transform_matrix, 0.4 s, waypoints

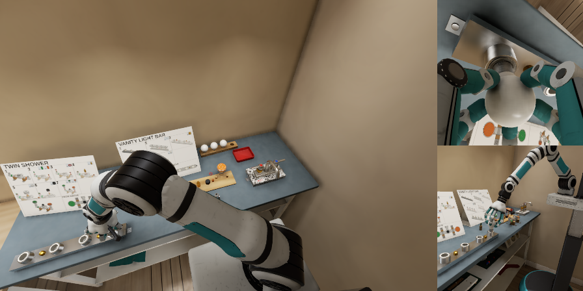R 415 573 109, 15 35 -93, 31 87 38, 44, tips 0 -31 145, 29 -9 146, 18 25 146, -18 23 145, -29 -10 146. Base. Camera 18 166 910, 66 -21 -72, -30 -95 0
matrix: -0.939 0.309 0.154 0.415 0.344 0.873 0.346 0.573 -0.028 0.378 -0.925 0.109; gripper: 0.044; thumb: 0.000 -0.031 0.145; index: 0.029 -0.009 0.146; middle: 0.018 0.025 0.146; ring: -0.018 0.023 0.145; little: -0.029 -0.010 0.146
base: 0.000 0.000 0.000

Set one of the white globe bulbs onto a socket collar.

matrix: -0.938 0.309 0.155 0.415 0.344 0.872 0.347 0.573 -0.028 0.379 -0.925 0.099; gripper: 0.030; thumb: 0.000 -0.023 0.142; index: 0.016 -0.004 0.140; middle: 0.012 0.013 0.141; ring: -0.012 0.016 0.141; little: -0.016 -0.007 0.141
base: 0.000 0.001 0.000
